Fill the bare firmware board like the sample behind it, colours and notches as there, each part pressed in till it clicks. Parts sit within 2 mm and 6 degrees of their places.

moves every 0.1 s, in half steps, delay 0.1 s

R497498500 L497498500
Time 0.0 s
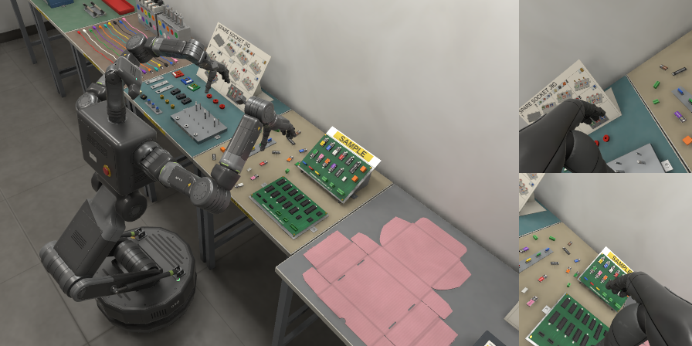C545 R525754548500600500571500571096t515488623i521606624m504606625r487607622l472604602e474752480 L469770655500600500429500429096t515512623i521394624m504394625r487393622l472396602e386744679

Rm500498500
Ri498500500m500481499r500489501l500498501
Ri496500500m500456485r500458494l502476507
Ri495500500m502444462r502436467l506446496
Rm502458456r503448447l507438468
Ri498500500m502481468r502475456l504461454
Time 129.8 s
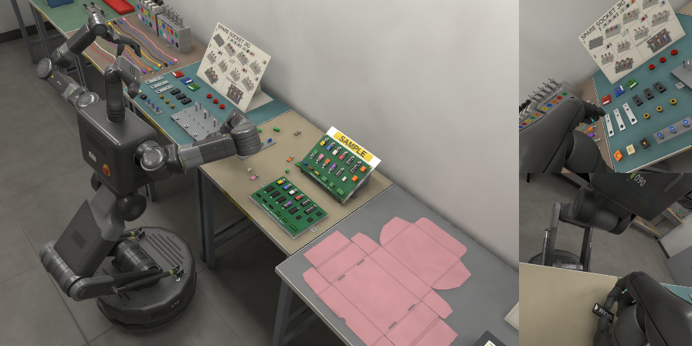C545 R466835611500600500401500488004t518533607i518559608m507544563r490541557l478541551e501754549 L363776711500600500429500429096t515512623i521394624m504394625r487393622l472396602e287775676

hold
R500498497
R500494497
R500484497
R503464495500504500500
R510448490500514500500
R525448474500538500500
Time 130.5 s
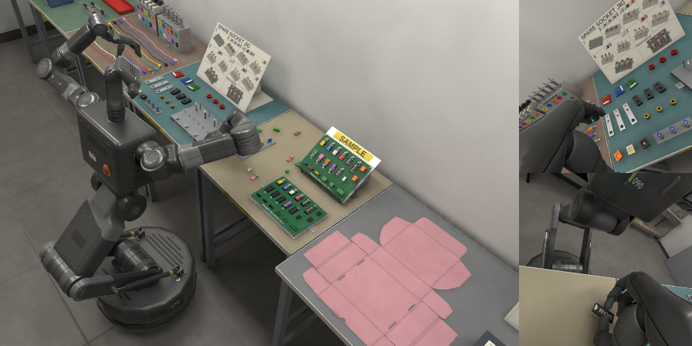C545 R466830610500600500400500490005t518533607i518559608m507545563r490543556l478542551e500752545 L363776711500600500429500429096t515512623i521394624m504394625r487393622l472396602e287775676

R543460458500560500500
R553476444501576502500
R557490441501582502500
R557498443500584500500
R557500443500584500500
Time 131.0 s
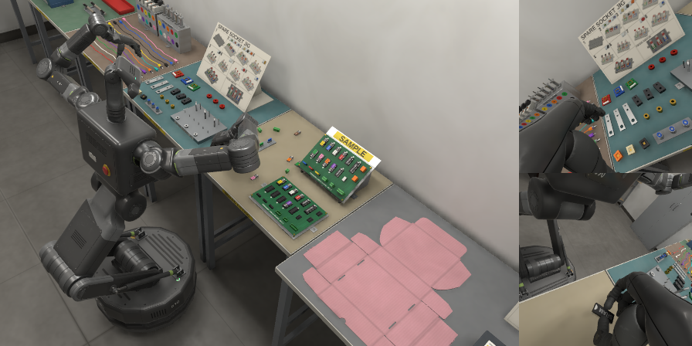C545 R477823601500600500408500540005t518533607i518559608m507545563r490543556l478542551e498752521 L363776710500600500429500429096t515512623i521394624m504394625r487393622l472396602e287775676

R557500443500584500500
R557498443500584500500
R556498445497582500500
R557498446498582501500
R557500446500582500500
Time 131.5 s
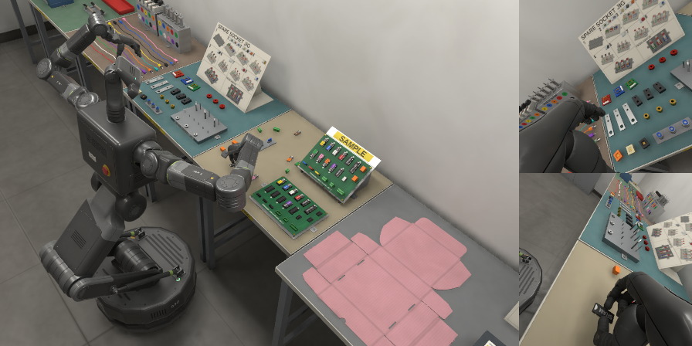C545 R493823585500600500466500594005t518533607i518559608m507545563r490543556l478542551e485773486 L363776710500600500429500429096t515512623i521394624m504394625r487393622l472396602e287775676

R560500446499584498500
R560500444497584500500
R561498442497586500500
R560498441497586500500
R559498442496584498500
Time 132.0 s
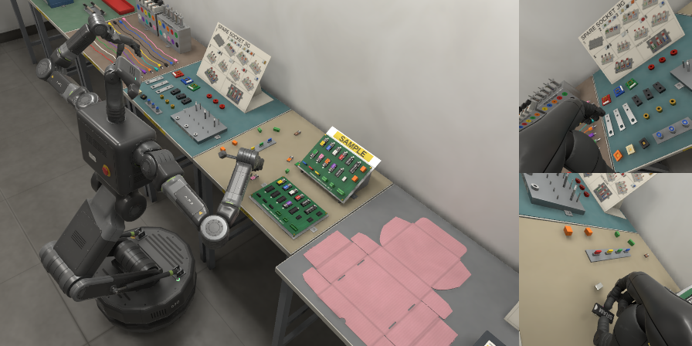C545 R506824573499600501532499595005t518533607i518559608m507545563r490543556l478542551e475799480 L363776710500600500429500429096t515512623i521394624m504394625r487393622l472396602e287775676

R560500441497584500500e484506490
R561498442497586500500e495496494
R561498442497586500500e506490501
R560498444497584500500e513478500
R560500441497586500500
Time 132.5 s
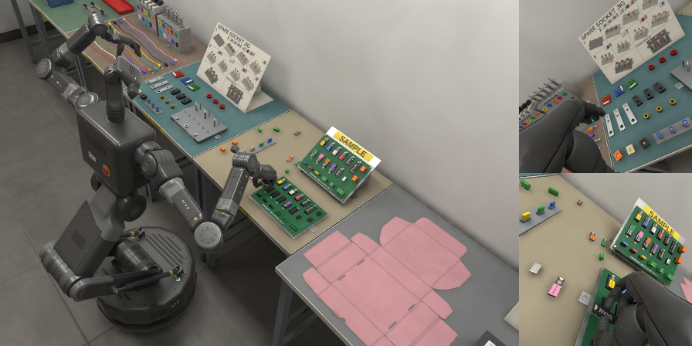C545 R521823559499600502588500548005t518533607i518559608m507545563r490543556l478542551e472803478 L363775710500600500429500429096t515512623i521394624m504394625r487393622l472396602e287775676

R560498441497586500500
R559498442497586500500
R560498444497584500500
R558498445497582500500
R557498446497582500500
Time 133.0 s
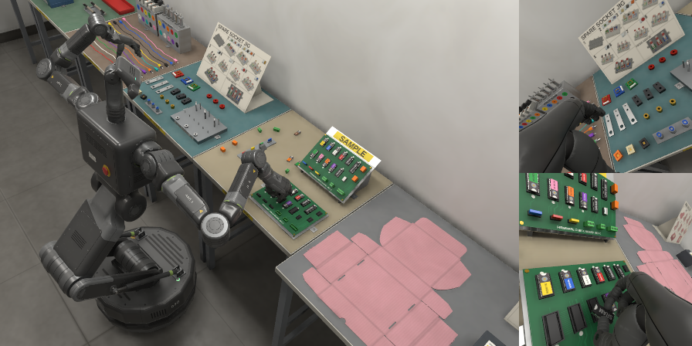C545 R536824544500600501597500476005t518533607i518559608m507545563r490543556l478542551e478793480 L363776710500600500429500429096t515512623i521394624m504394625r487393622l472396602e287775676

R552500450497574500500
R544504459499562498500
R530514473500542500500
R517520483500526500500
R507516492500512500500
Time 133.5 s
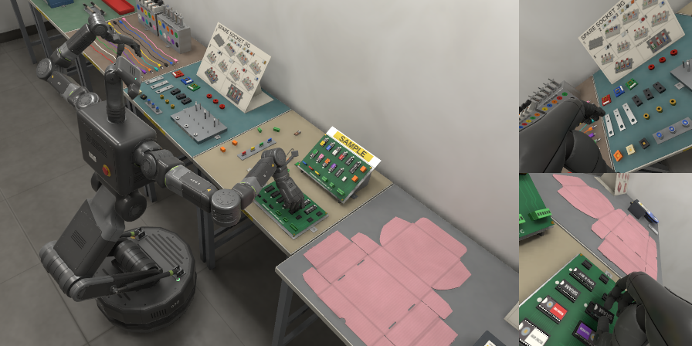C545 R548825533500600500568500426005t518533607i518559608m507545563r490543556l478542551e486772487 L363776710500600500429500429096t515512623i521394624m504394625r487393622l472396602e287775676

hold
hold
Rt500508496i502490494
hold
hold
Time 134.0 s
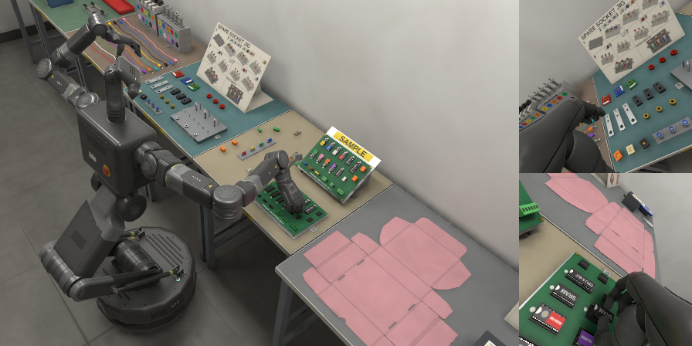C545 R549827532500600500564500423005t518533607i518559608m507545563r490543556l478542551e487770488 L363776710500600500429500429096t515512623i521394624m504394625r487393622l472396602e287775676

R500498503
R499498506
hold
hold
hold
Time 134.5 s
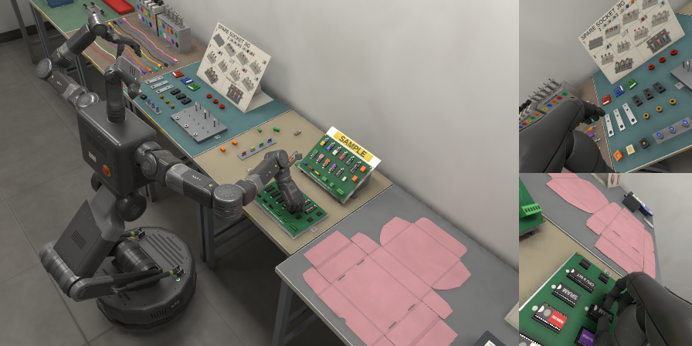C545 R549827533500600500564500423005t518533607i519559608m507545563r490543556l478542551e487769488 L363776710500600500429500429096t515512623i521394624m504394625r487393622l472396602e287775676

R499504498500504500500
R499506498500506500500
R499508498500506500500
R500508500
R500506500
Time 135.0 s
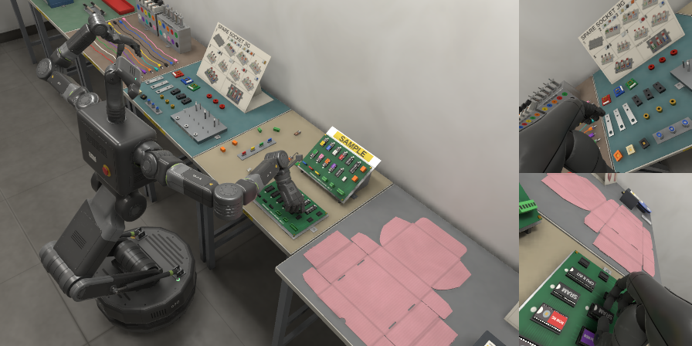C545 R548829532500600500561500421005t518533607i519559608m507545563r490543556l478542551e487769489 L363776710500600500429500429096t515512623i521394624m504394625r487393622l472396602e287775676

R500504500
hold
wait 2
Rt500504498i501495497
Rt501500500i500499500
Rt500499500i500501500
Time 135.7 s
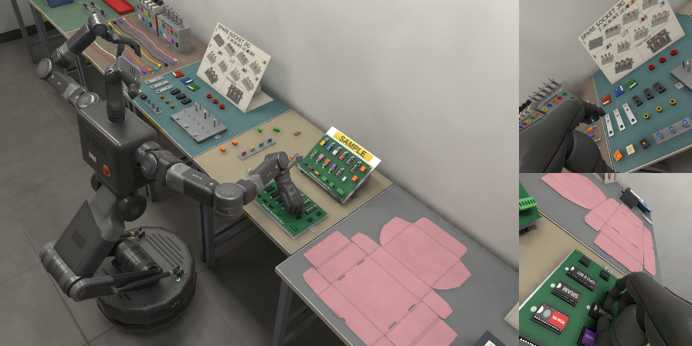C545 R548830532500600500561500421005t518533607i519559608m507545563r490543556l478542551e487768489 L363776710500600500429500429096t515512623i521394624m504394625r487393622l472396602e287775676

Rt500498500i500502500
Rt500497500i500503500
Rt500498500i500504500m500499502r500499501l500499501
Ri499503500m500499505r500499502l501497503
Rt499501500m500499506r500498506l500499503
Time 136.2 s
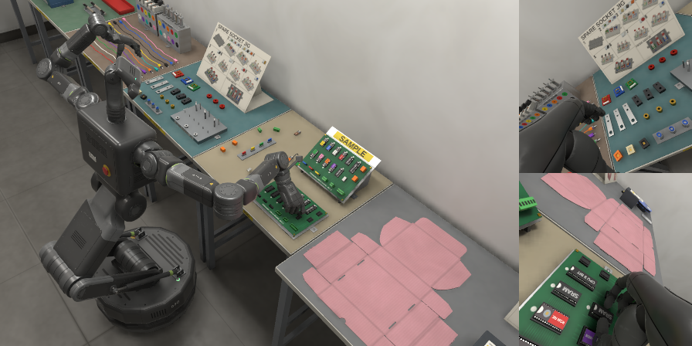C545 R548830532500600500561500421009t518530607i519562608m507545563r490543556l478542551e487769489 L363776710500600500429500429096t515512623i521394624m504394625r487393622l472396602e287775676

R500496500m500500506l500499502
R500488500m500500505l500501504
R500486503t500505500i500495500m499500506r500499505l501499506
R498490504
Ri500495500l501499503
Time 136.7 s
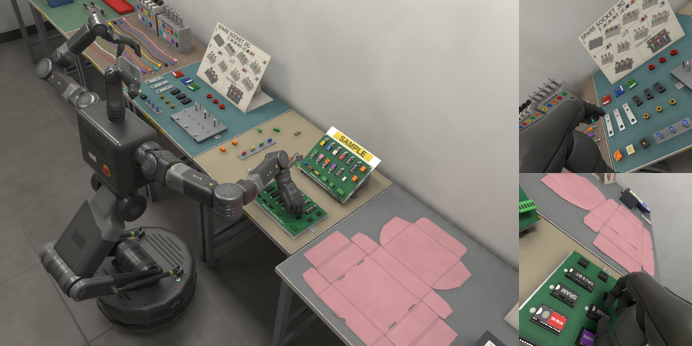C545 R548828532500600500561500421007t517531607i518563608m507544572r490540563l478540557e487768489 L363776710500600500429500429096t515512623i521394624m504394625r487393622l472396602e287775676

R497498503i501494500
R497502503i501494500
R497504503t500501499i501494499
R498510501t500502499i500495499
R498518501t500503500
